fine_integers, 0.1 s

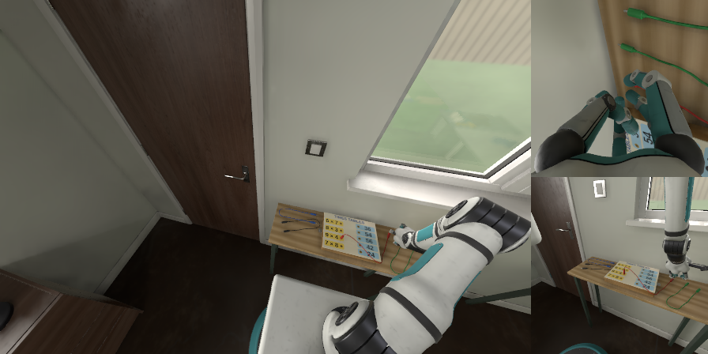R 602 -399 95, 57 -28 -77, -18 87 -45, 27, tips 0 28 100, 23 -8 147, 11 15 147, -11 15 146, -24 -8 147. Base. Camera 19 204 1017, 65 17 -74, 25 -97 0
60236,-39939,9460,-4227,24973,-5304,2708,0,2782,9967,2331,-768,14695,1059,1490,14660,-1096,1493,14640,-2357,-785,14667,0,0,0

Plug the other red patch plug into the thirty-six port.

60285,-39841,9275,-5061,24848,-5570,2712,0,2751,9959,2378,-808,14697,1048,1490,14662,-1107,1544,14645,-2325,-779,14654,1,0,-1
